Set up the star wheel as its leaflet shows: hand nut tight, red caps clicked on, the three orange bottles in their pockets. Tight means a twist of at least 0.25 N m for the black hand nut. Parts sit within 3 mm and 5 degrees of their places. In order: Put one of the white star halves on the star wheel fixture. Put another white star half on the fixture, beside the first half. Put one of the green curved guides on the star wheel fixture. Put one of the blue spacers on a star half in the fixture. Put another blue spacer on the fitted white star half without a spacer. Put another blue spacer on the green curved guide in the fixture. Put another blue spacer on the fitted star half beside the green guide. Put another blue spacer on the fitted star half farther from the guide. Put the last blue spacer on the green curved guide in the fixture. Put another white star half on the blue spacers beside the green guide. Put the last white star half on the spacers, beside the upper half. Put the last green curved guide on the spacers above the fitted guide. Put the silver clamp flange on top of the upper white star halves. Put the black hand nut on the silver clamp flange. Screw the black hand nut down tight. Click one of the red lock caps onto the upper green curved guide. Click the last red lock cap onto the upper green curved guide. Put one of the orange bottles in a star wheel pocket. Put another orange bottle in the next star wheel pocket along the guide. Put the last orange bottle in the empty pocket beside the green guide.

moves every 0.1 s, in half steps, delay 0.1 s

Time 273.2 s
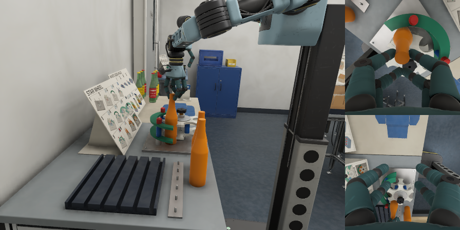C517 R515534589503600503600497499045t519469631i519531631m481531631r481469631e582464620 L503562504502600500434502575017t518516630i519483631m481495627r481505626e527488434

hold
hold
L502502499t500489496i500519492m500511494r500489494
Lt500499500i500499500m500501500r500501500
Lt500502500i500498500m500498500r500502500
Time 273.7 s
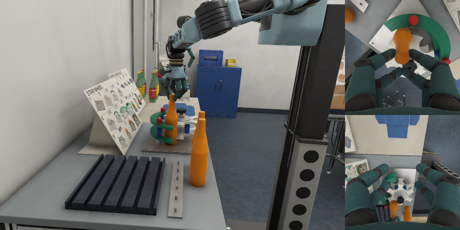C517 R515534589503600503600497499045t519469631i519531631m481531631r481469631e582464620 L503562504501600500434501575018t518517630i519482631m481495627r481505627e527489434

L503498497t500504500i500496500m500496500r500504500e496492502
L502486495t500510500i500492500m500486502r500513502
L501472493t500511501i500491500m500484503r500515503
L504452485500496500500i500494500m500485503r500515503
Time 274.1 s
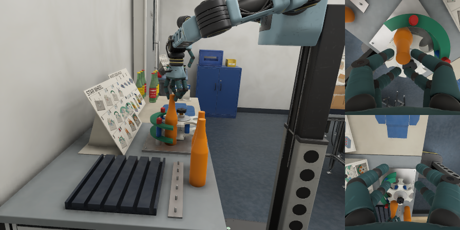C517 R515534589503600503600497499045t519469631i519531631m481531631r481469631e582464620 L503561504501600499434501575030t518523630i519477631m481487628r481513628e527488434

L510442469500490500500t500502500i500498500m500490502r500510502
L519450436500480500500t500499500m500494501r500506501
L528468403500472500500t500498500m500496501r500504501
L534486378499464498500
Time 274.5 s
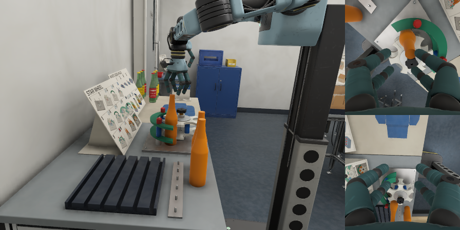C517 R515534590503600503600497499045t519469631i519531631m481531631r481469631e582464620 L505553498501600500429501570039t518528631i519473631m481475630r481525630e527484428

L536498364499460498500
L538504359499458498500
L540506358499458498500m500499500
L540506358497456499500
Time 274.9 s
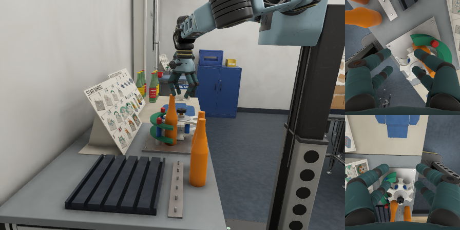C517 R515534589503600503600497499045t519469631i519531631m481531631r481469631e582464620 L510553477501600501415500553038t518527631i519473631m481474631r481527631e533483408

L540506358497456499500
L540506358498456501500
L542506357498456501500
L541506360500458500500
